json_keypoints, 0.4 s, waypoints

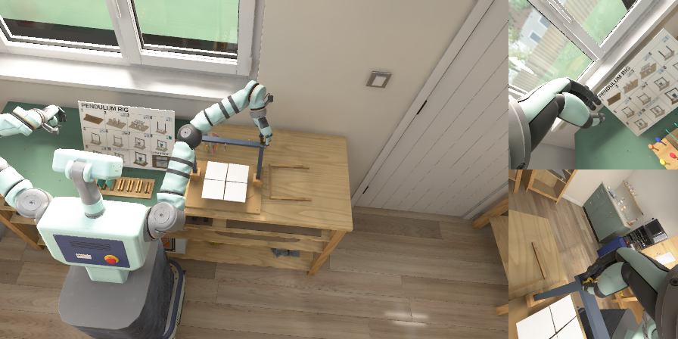R 446 -548 346, -6 4 -100, -86 -52 3, 8, tips 11 27 104, 20 44 104, 5 52 106. L 379 197 420, 17 0 -98, -98 0 -17, 15, tips 12 -25 104, 20 -53 105, 5 -53 105. Base. Camera -419 -492 1486, 54 -2 -84, 7 -99 7
{"right": {"points": [452.5, -551.8, 465.7, 457.9, -540.2, 345.5, 433.7, -554.9, 346.4], "thumb": [11.2, 26.7, 104.4], "index": [19.6, 43.7, 104.3], "middle": [5.2, 51.6, 105.7]}, "left": {"points": [358.2, 197.4, 538.6, 361.8, 197.4, 417.4, 396.4, 197.3, 423.5], "thumb": [12.2, -25.5, 104.4], "index": [20.1, -53.2, 105.1], "middle": [5.1, -53.1, 105.0]}, "base": [0.0, 0.0, 0.000]}

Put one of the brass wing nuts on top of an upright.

{"right": {"points": [452.9, -550.9, 466.5, 463.2, -537.4, 346.2, 430.3, -556.1, 347.3], "thumb": [13.3, 21.4, 104.5], "index": [19.7, 48.5, 104.3], "middle": [4.3, 55.8, 104.7]}, "left": {"points": [358.6, 198.5, 538.3, 362.0, 198.4, 417.1, 396.8, 198.4, 423.2], "middle": [5.1, -53.7, 105.1]}, "base": [0.0, 0.1, 0.000]}
